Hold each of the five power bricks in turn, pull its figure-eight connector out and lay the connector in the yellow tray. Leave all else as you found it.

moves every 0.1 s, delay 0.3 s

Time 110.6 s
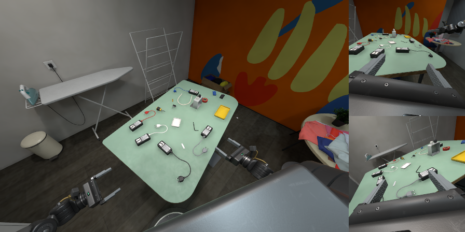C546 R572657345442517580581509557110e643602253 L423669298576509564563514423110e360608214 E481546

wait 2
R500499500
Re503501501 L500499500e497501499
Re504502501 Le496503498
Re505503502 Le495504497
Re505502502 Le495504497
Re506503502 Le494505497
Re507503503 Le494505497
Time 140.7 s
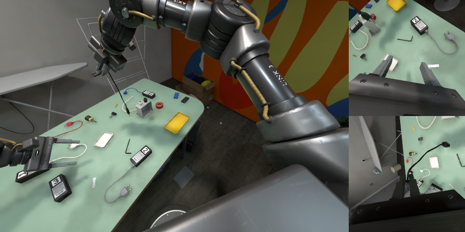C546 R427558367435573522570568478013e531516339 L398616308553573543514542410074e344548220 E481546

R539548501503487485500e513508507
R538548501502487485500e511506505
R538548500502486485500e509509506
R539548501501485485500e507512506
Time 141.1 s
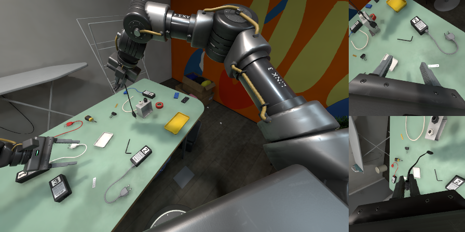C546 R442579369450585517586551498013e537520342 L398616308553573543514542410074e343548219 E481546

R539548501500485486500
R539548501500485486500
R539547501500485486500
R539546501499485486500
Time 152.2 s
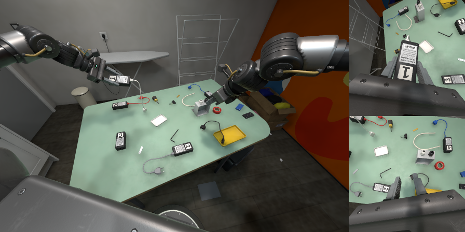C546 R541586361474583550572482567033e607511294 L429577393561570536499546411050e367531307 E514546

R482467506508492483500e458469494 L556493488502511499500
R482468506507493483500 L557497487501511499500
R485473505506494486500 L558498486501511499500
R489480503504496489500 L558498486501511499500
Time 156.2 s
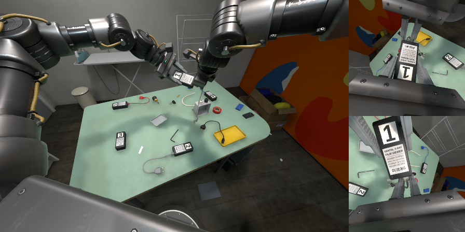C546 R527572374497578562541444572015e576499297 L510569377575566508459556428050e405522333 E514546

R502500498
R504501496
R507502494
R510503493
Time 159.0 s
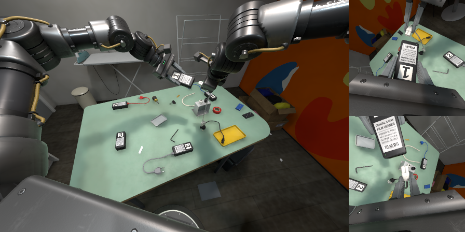C546 R537574371497578563548446569014e587500295 L506572382575566508459556428050e403526334 E514546

R522498516503516512500 L448527498492493500500
R522498516503516513500 L448528497491493500500
R523499518503515513500 L449529497491494500500
R523499518503515512500 L450528499492494500500
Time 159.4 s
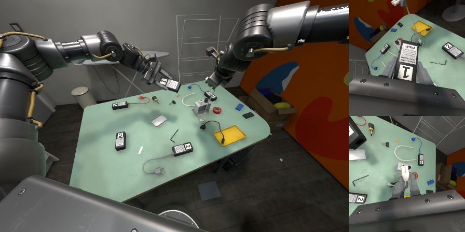C546 R546574379499576565571454554014e593504296 L487584385575566508465549420050e391533329 E514546

R523499518502515512500 L449529499492493500500
R523499517503515513500 L448528498492493500500
R522499517503515513500 L448528497492494500500e480511485
R523498517503515513500 L450528498492494500500e483510487
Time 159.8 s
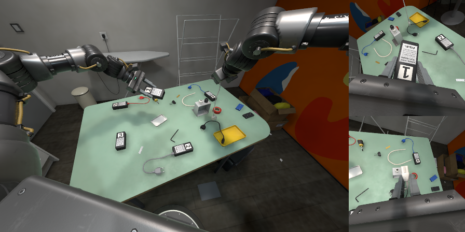C546 R556574386501573568588467534014e598509297 L466596384574567507473539412050e379540322 E514546

R523499518503515513500 L449528499492493500500e486510488
R523499518504515513500 L449528499492493500500e490509490
R522499517504515513500 L449528498492493500500e491510492
R523499516503515514500 L449528498492493500500e494510494
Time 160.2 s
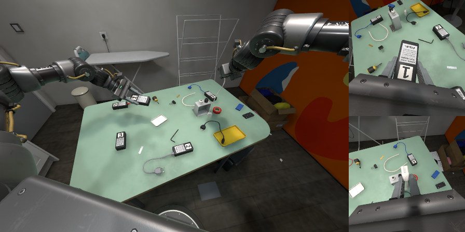C546 R565573394502571570598485513014e602514298 L444608383574567506482528406050e372545317 E514546

R522500516503514514500 L450528498492493500500e496512497
R522500517504514514500 L450528498492493500500
R523498518504514514500 L449528499492493500500
R523499518504514514500 L449529499492494500500
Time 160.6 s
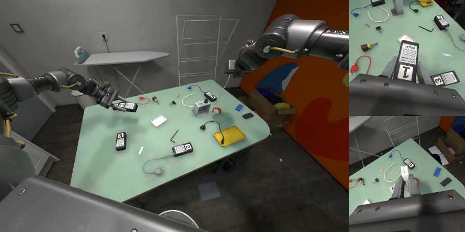C546 R576574402503568573599507489014e605520299 L420622383574567506494516401050e369550314 E514546

R523499517504514514500 L454530499492494500500
R523499517504514514500 L462532498494495501500
R523499517504513514500 L476534499496497501500
R523499517504513514500 L488534499498498500500
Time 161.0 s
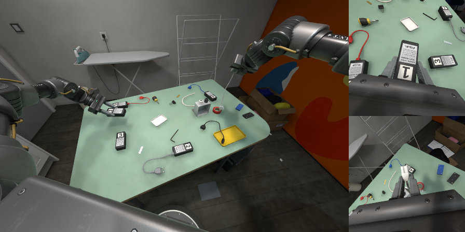C546 R585573410505565576591528470014e606525301 L399634382574568505503504400050e372557317 E514546

R522499517504513514500 L496527500
R522500517504513515500 L499518500
R520501514503513515500 L500508499
R519502510502513514500 L501503499500500500524
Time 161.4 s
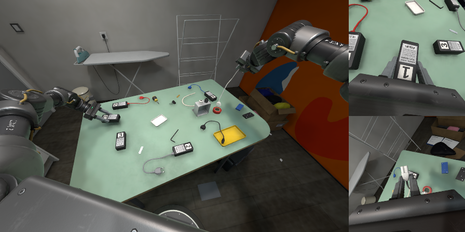C546 R593573416506563577578545457014e605531303 L392647381573568504506500400050e377569320 E514546

R516505506501513514500
R513509502500513515500 L501499500
R511513498498512514500 L500496500
R508515494497512514500 L498489500
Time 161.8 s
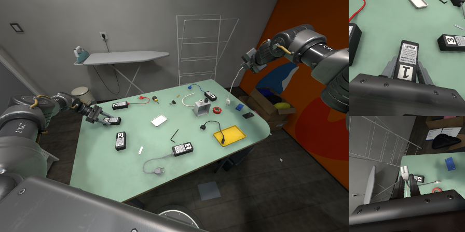C546 R601574422507562578558561446014e600535306 L392650381573568505506500400050e378571321 E514546

R505518489495512514500 L495475500502498502500
R502520484494512513500 L495462499504495503500
R500521480493512512500 L502459491507492504500
R499522478492512512500 L511462483508491505500e454476447
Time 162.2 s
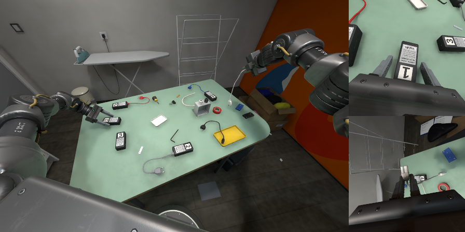C546 R605580421508566575533569436014e600539307 L391647381573568505506500400074e375566319 E514546

R498523478492511512500 L517467478509491506500e459491440
R497524478492512512500 L520470476509491506500e465498442
R497527477491513512500 L518477481507493505500
R497527476491514511500 L512485488504496503500
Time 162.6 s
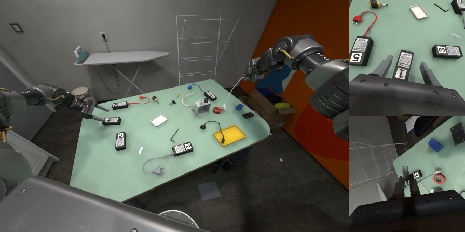C546 R605589413507575566509566425014e604542306 L394631378567572520518511402074e358555300 E514546

R497527476490514510500 L506494495
R497528476490515510500
R497526477490515510500 L500501500500500499500
R497526476491515509500
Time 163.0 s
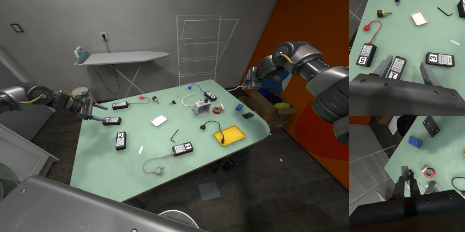C546 R604601402506584553481553418014e607546306 L400623371559574532525521406074e351555287 E514546

R497525475491516509500
R498526475490516508500
R498525476490516508500e498507501 Le500501500
R496526477490516507500e499505501 L500500501
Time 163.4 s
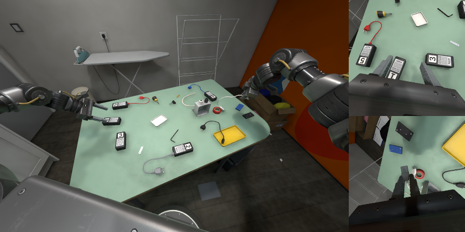C546 R603611394505590542459540418014e609552305 L400624370560573532525521406074e351555286 E514546

R497525476490516506500e499503501
R496525475490517506500e499504502
R497524475490517505500e498504502
R498526475490517504500e498505502
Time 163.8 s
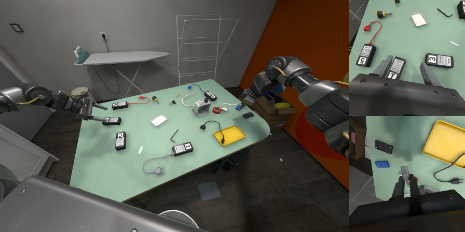C546 R602623382503596526434522428014e608554305 L400623371560573532525521406074e351555286 E514546

R498525476490517504500e497505501
R497525476490517503500e496505502
R497522478491515502500e496504502
R498518481492513501500e495505502
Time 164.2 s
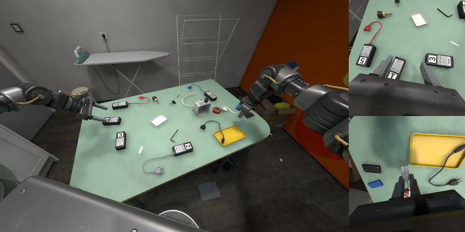C546 R601632373502599514419509442014e607556305 L400623371560573532525521406074e351555287 E514546

R499511488495509501500e497502501
R499506494
R500502498499501501500
hold
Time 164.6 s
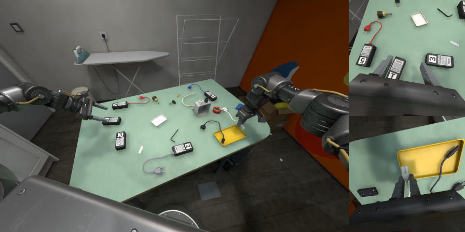C546 R600640365500600501408501460014e606557306 L400623371560573532525521406074e351555286 E514546

hold
hold
hold
R500504498
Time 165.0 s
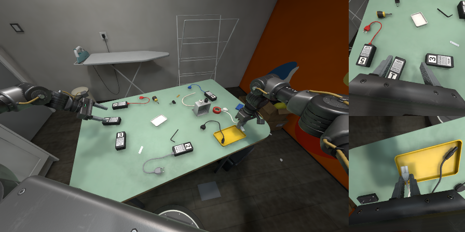C546 R600642364499600500408499462014e606558306 L400623371560573532525521405074e351555286 E514546

R499510497e503502498
R499518495500499500500e504503498
R500521494e504504498
R500519494500499500500
R500515495500499500510
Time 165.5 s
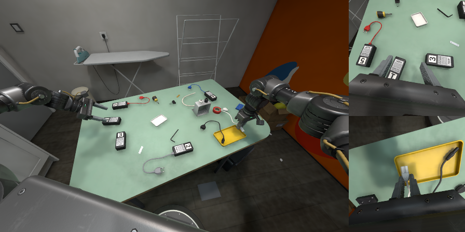C546 R599645363500600500408500461014e606558306 L400623371560573532525521406074e351555286 E514546

R500509497500500500509
hold
hold
hold
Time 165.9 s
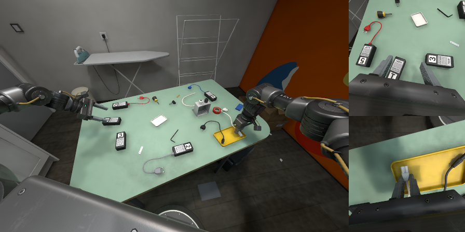C546 R599653361500600500408500460024e607562305 L400624371560573532525521405074e351555287 E514546

hold
R500492500 L511501495500498500500
R500483500500499500500 L523503490501496500500
R500474500501494500500 L537505483502493500500
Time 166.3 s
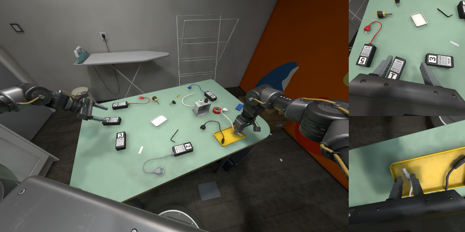C546 R599653361500600500408500460023e607562305 L400624371560573532525521405074e351555287 E514546

R498471499501488501500e508474498 L546506478502492499500
R491474497502485503500e511471495 L551506475501492498500
R484481495503484504500 L553507475500494497500
R474490493505484507500 L553507475497498496500
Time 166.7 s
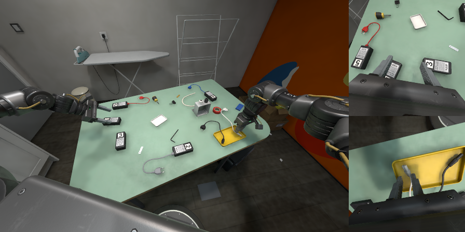C546 R599645361500600500411500455023e610555304 L411625366557573537532522408074e350556283 E514546

R466496491507485509500 L554508473493502495460
R461498490509486511500 L554508472490505495460
R459499489510486511500 L554508471488507497460e518500537
R459499489511486511500 L553509471487507500474e526497545
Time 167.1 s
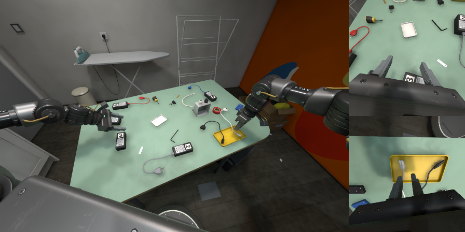C546 R589639358490599507425497434023e617550300 L436629354559571538538516409073e352557288 E514546

R459499489511486511500 L551508473487506505500
R460499489511487511500e514510489 L549509473488504509500
R461500489511487510540 L548509474490503512500
R462500489508485508540 L545510475493501515500
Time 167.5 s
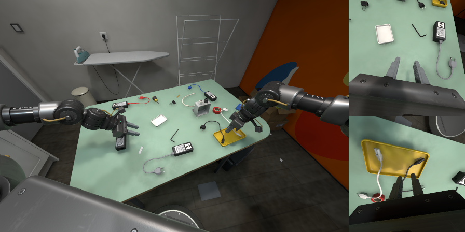C546 R574638354475595516438497421023e625554294 L456632344563575521531501405032e362556306 E514546

R463501487505484505540 L542509476495500517500
R463500487502482503537 L541508478497500519500
R465501486500481501500 L539508479498500520500e605476544
R467500486498480501500 L535507481498499518500e601477529
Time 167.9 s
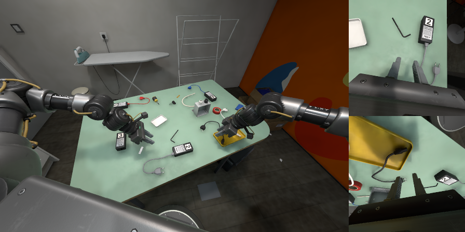C546 R556638349458588521459502409052e627558293 L477637333545589508529494404032e388553330 E514546

R466500485498480501500 L530506483499499516500
R465499486499480501500 L520503488499499511500
R465501486499480501500 L509502493
R466500487499480502500 L502500498500500501500
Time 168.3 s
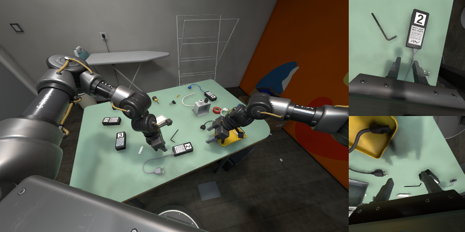C546 R543638343453588509482501402074e618558299 L490640325524597506530498405032e427544344 E514546

R466500487499480503500e474498514
R469500487500482503500e475496513
R475499489500485503500
R484499492500490503500
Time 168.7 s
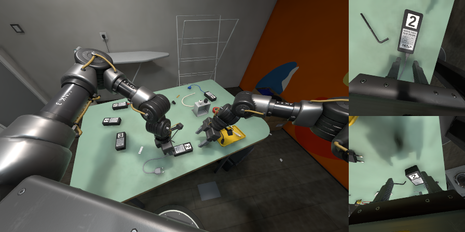C546 R529638338451587494511499401074e608558305 L495640323517598506531500405032e436544344 E514546

R491500495500495502500
hold
R499499500500499500500
hold
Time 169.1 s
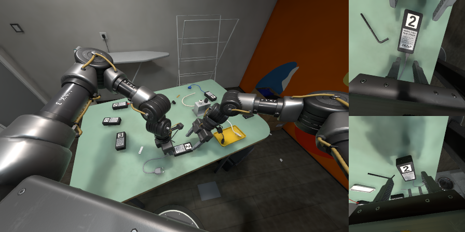C546 R520638333449585484530500405074e602557308 L495640323517598506531500405032e435543345 E514546

R500500500
L500500500
hold
hold
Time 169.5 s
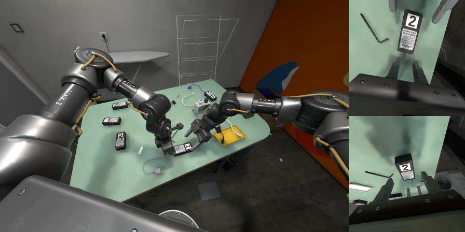C546 R519638333450585484531500405074e601557308 L495640323517598506531500405032e435543344 E514546

hold
R500500501
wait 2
R500500499
hold
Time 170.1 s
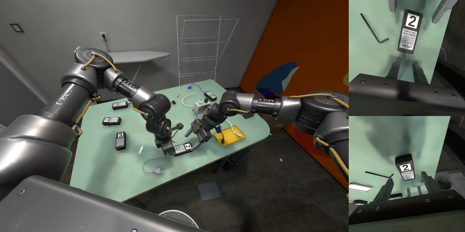C546 R519638334450585484531500405074e601557308 L495640323517598506531500405032e435543344 E514546

R499503499 L500503500
R497509499 L501509500
R495516498 L502516500
R493521498 L503522500
R493523497 L503523501
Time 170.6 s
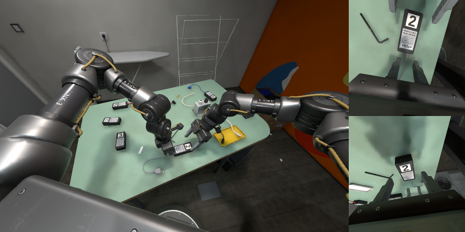C546 R519640333450585484531500405074e600558309 L495642323517598506531500405032e435545345 E514546

R494520498 L502520501
R496516498500500500460 L501515500
R497511499500500500460 L501510500
R498506499500501500460 L501505500
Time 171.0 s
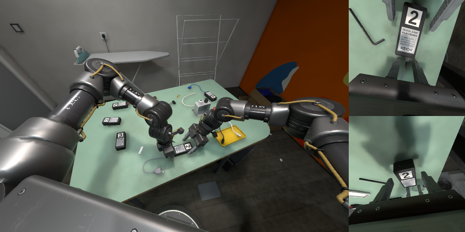C546 R516649332450585483531500405074e597564309 L496651323517598505531500405032e437553345 E514546

R499502500500501500460
R500500500500500500460
R500500500500500500490 L500500500500500500475
R500500500500500500490
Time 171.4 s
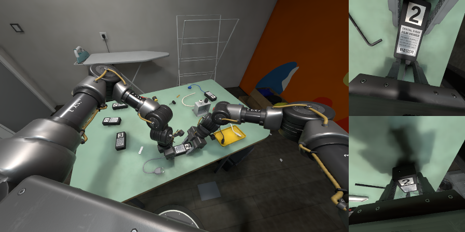C546 R515652332449585484531500405050e596567309 L496654324517598506531500405032e437556345 E514546

R500500500500500500490
hold
hold
hold
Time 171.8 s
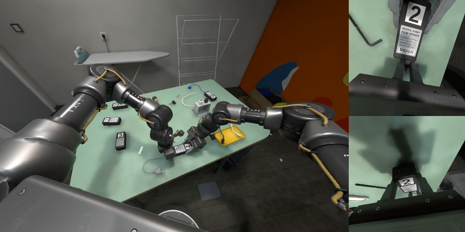C546 R515652332449585484531500405050e596567309 L496654324517598505531500405014e437556345 E514546

L498499500
L495499500
L491499500
L488500499
L484500497
L480501496
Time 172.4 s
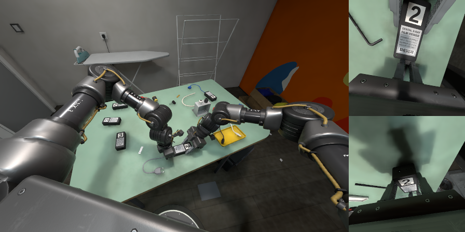C546 R514651332448584484530500405050e596567309 L495653324518598506531500405014e435556345 E514546

L479501496
L484501496e492495500
L494500498e498496500
hold
